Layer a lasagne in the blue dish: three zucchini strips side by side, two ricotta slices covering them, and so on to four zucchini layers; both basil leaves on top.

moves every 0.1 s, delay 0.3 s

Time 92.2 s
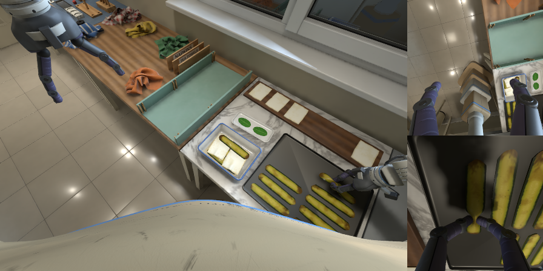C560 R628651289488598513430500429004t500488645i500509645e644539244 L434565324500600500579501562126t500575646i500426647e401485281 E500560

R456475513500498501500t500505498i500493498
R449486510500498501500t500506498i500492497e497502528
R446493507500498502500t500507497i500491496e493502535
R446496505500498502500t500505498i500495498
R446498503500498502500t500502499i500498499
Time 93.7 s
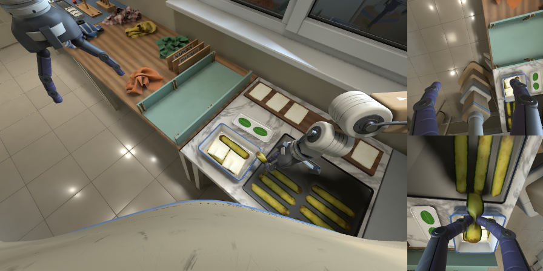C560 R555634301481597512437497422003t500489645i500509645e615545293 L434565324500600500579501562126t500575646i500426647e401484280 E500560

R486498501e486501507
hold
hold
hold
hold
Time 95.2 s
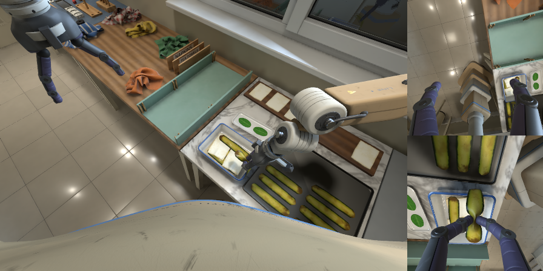C560 R541634302479597512438497422003t500489645i500509645e605546299 L434565324500600500579500562126t500575646i500426647e401484280 E500560

hold
R499499499
R495504503
R489509508
R485512511499500500500
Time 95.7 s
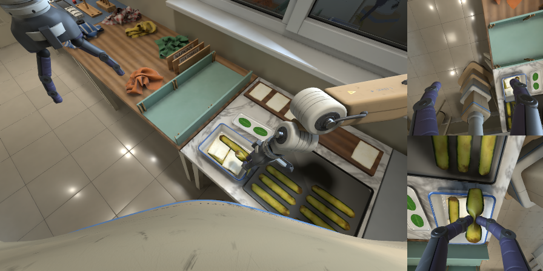C560 R541634302479597512438497422003t500489645i500509645e605546299 L434565324500600500579500562126t500575646i500426647e401484280 E500560

R483513512
R482514514499500501500
R481513514t500503499i500495499
R481513514500500501500t500504498i500494498
R481513514500500501500t500505498i500493497
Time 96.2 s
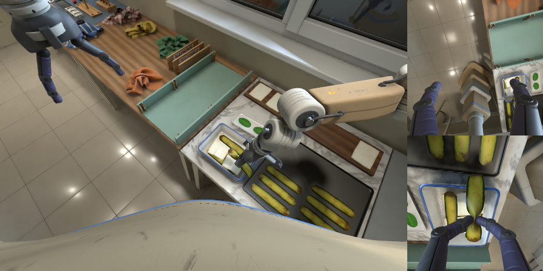C560 R534640307479597511438496422003t500489645i500509645e597551301 L434565324500600500579500562126t500575646i500426647e402484280 E500560

R482513513499500501500t500506498i500492497
R483513513t500507497i500491496
R487513510i500490496
R490512507501500501500t500507497
R495511504t500506498i500492497
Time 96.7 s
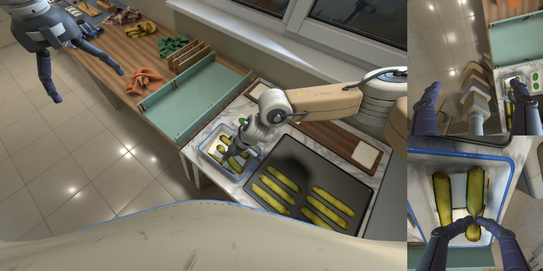C560 R524648315478597509438493422003t500489645i500508645e586556303 L434565324500600500579500562126t500575646i500426647e402484280 E500560

R499509501t500505499i500494498
Rt500502499i500497499
R500501499t500498500i500502500
R500499499t500495500i500506501
Ri500506501
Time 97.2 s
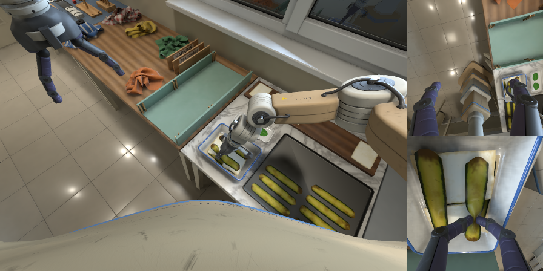C560 R520655318477597509438493422003t500489646i500509646e583560302 L434565324500600500579500562126t500575646i500426647e402484280 E500560

Ri500505501
Ri500502500
R501499499
hold
hold
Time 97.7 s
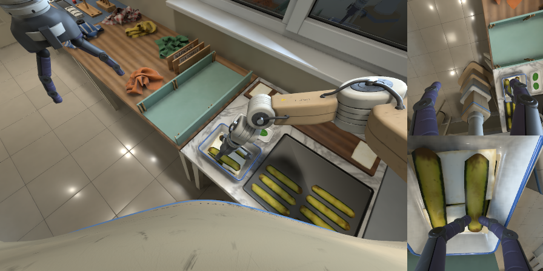C560 R520655318477597510438493422014t500484646i500515646e583560302 L434565324500600500579500562126t500575646i500426647e402484280 E500560

R506486494
R514473489
R524467484e527478501
R533468480t500493500i500507500
R543476477499500499500t500489500i500512500
R550487477499501498500t500490500
R553495478500501498500
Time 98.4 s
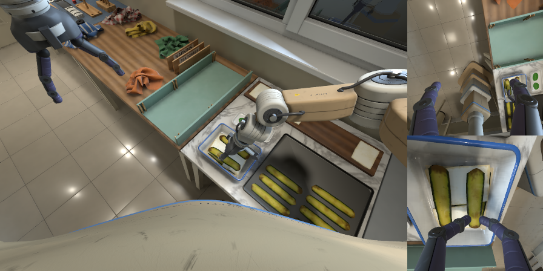C560 R527645313477597510438493422014t500484646i500515646e595552302 L434565324500600500579500562126t500575646i500426647e402484280 E500560

R554500478500500498500
R555503478499500498500
R554503479500501498500e543494462
R553503479500501498500e540491459
R552502479500501498500e536489456
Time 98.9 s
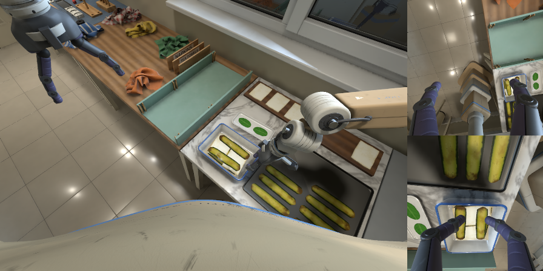C560 R554640302480597510437495422037t500473646i500527646e620549288 L434565324500600500579500562126t500575646i500426647e401485280 E500560

R553502478
R552502479500501498500
R554502478500501498500
R552502479500501498500
R553503479500501498500
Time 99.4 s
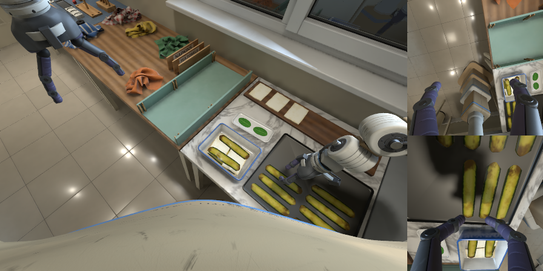C560 R583642291482598511436497423037t500473646i500527646e639543262 L434565324500600500579500562126t500575646i500426647e401485280 E500560

R551504479500501498500
R548508480
R540512483501500498500
R526516490
R513517494
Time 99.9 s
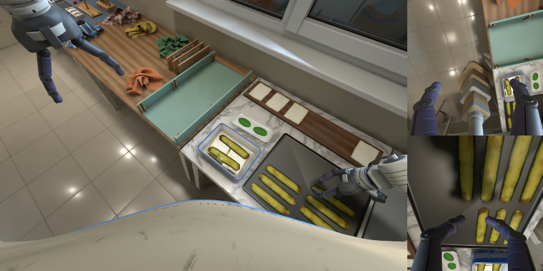C560 R611645281485598511434498425037t500473646i500527646e645537239 L434565324500600500579500562126t500575646i500426647e401485281 E500560

R503511498
R500503499500501499500
hold
hold
hold
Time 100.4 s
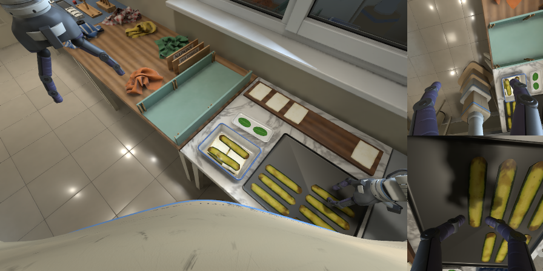C560 R621652277487598511434500425037t500473646i500527646e644538239 L434565324500600500579501562126t500575646i500426647e401485281 E500560

hold
R498498500
R497498500
hold
hold
hold
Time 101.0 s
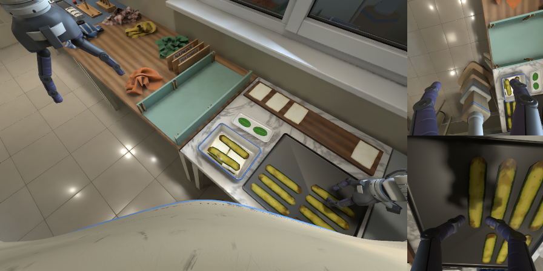C560 R621652277487599511434500425037t500473646i500527646e644538239 L434565324500600500579501562126t500575646i500426647e401485281 E500560

R499504499
R498510498
R498513498500501500500
R499511499
R499509499
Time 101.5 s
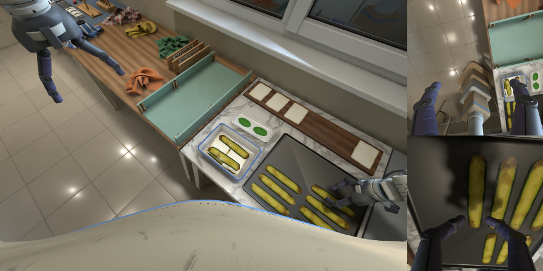C560 R620655277487599511434500425037t500473646i500527646e644539241 L434565324500600500579501562126t500575646i500426647e401485281 E500560

R499506499
R499502499
hold
hold
Rt500505500i500495500
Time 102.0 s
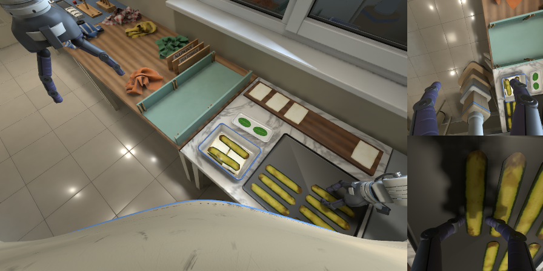C560 R620659277487599511433500426037t500473646i500527646e644542244 L434565324500600500579500562126t500575646i500426647e401485281 E500560

Rt500501500i500498500
Rt500504499i500493499
Rt500508498i500489497
Rt500509498i500488497
Rt500508498i500490497
Rt500504499i500494499
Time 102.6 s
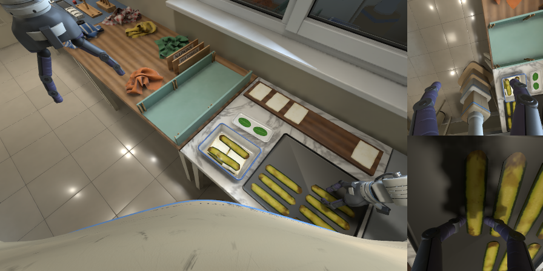C560 R620659277487599511433500426026t500478645i500521645e644542244 L434565324500600500579501562126t500575646i500426647e401485281 E500560

Rt500501501i500500501
Ri500502502
hold
Rt500501501i500500501
R499498499t500501500
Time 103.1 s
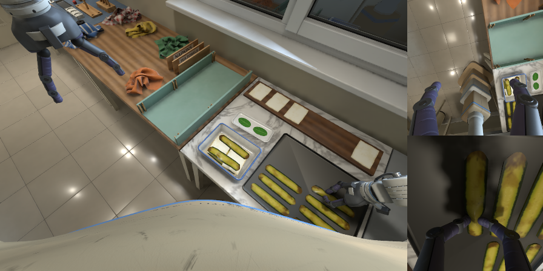C560 R620659277487599511433500426012t500484644i500513644e644542244 L434565324500600500579501562126t500575646i500426647e401485281 E500560

Ri500499500
Rt500502500i500498500
hold
hold
Rt500502500i500498500
Ri500498500
Ri500498500
Rt500502500i500497500
hold
Rt500502499
Rt500503499i500497499
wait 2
R498492501
R496484502
R493474504
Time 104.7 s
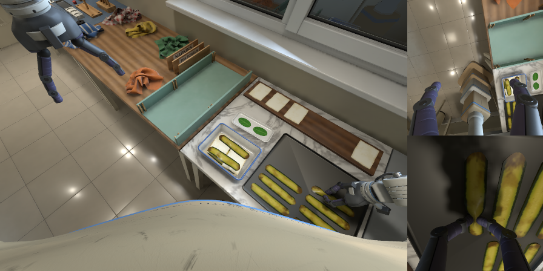C560 R620659277487599511433500426004t500489645i500510645e644542244 L434565324500600500579501562126t500575646i500426647e401485281 E500560

R491467506
R485461510500500501500i500497499
R478459515t500503499i500495499
R468466518501499501500t500504499i500494498
R459477520501498501500t500505498i500493497
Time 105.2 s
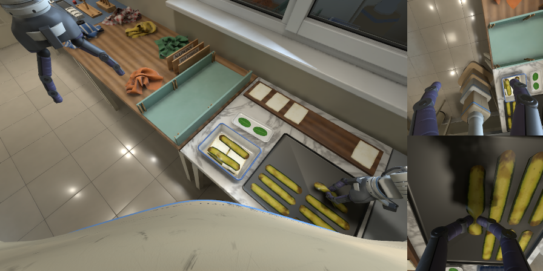C560 R617647279487598512433500426004t500489645i500510645e645537238 L434565324500600500579501562126t500575646i500426647e401485281 E500560

R453487520t500506498i500492497
R450493519501499501500t500507497i500490496
R449496518501499502500t500505498i500494498
R449498517501499502500t500502499i500497499e479510554
R449499517501499501500
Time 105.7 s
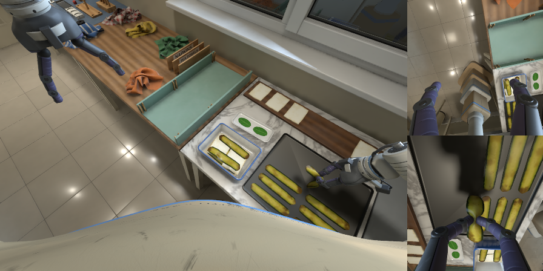C560 R597634290486598513434500425002t500490645i500509645e642540252 L434565324500600500579501562126t500575646i500426647e401485281 E500560

R450498517501499501500
R449498517501499502500
R450498517501499502500
R453499516501499501500
R459499514501499501500
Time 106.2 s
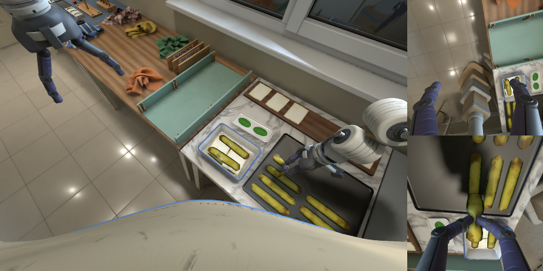C560 R570634300483597514436500423003t500489645i500509645e628545280 L434565324500600500579501562126t500575646i500426647e401484280 E500560

R467498511e470502523
R477498507e478499516
R487499504e487499509
hold
R500498499
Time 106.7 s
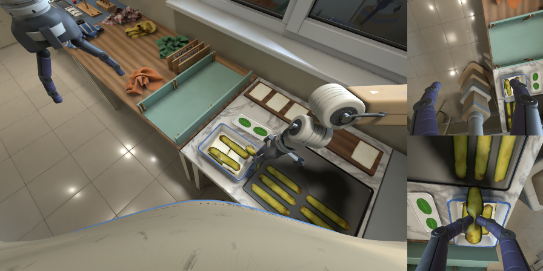C560 R548634308481597515437500422003t500489645i500509645e611547295 L434565324500600500579500562126t500575646i500426647e401484280 E500560

R501498499501500500500
hold
hold
hold
hold
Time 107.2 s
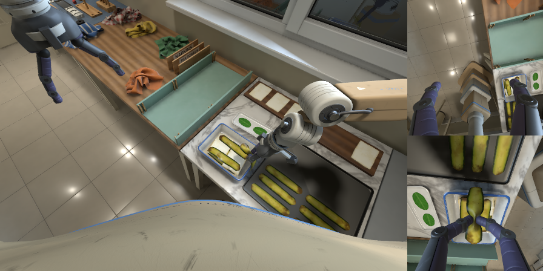C560 R546634309481597516437500422003t500489645i500509645e610547296 L434565324500600500579500562126t500575646i500426647e401485280 E500560

R501499498
hold
hold
hold
hold
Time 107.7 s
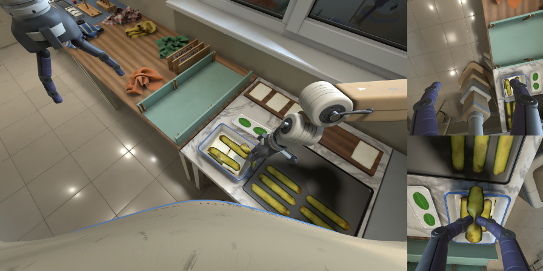C560 R547634309481597516437500422003t500489645i500509645e610548296 L434565324500600500579500562126t500575646i500426647e401485280 E500560

R499500499
R495504503
R489508507
R484512511
R483513513
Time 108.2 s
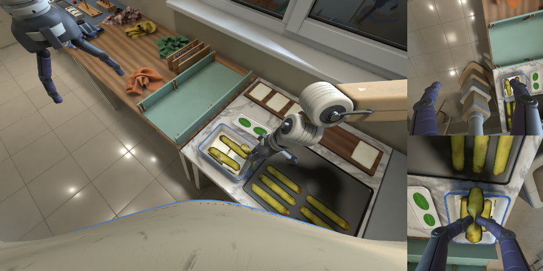C560 R546635309481597516437500422003t500489645i500509645e609548296 L434565324500600500579500562126t500575646i500426647e401485280 E500560

R482513513500500500500t500503499
R481514513t500504499i500495499
R481513514t500503499i500497499
R482513514t500504498i500495498
R482513514t500506498i500493497
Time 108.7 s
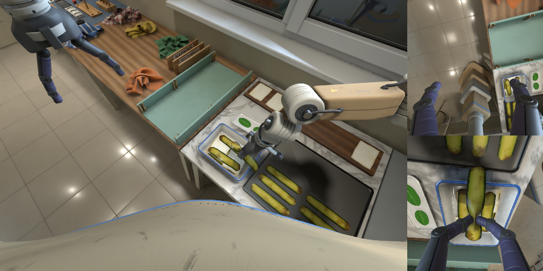C560 R538642315481597515437500422003t500489645i500509645e599554300 L434565324500600500579500562126t500575646i500426647e401484280 E500560

R484513513i500492497
R487513510t500507497i500491496
R490512507t500508497i500490496
R494511504t500507497i500491496
R498509501t500505498i500493497
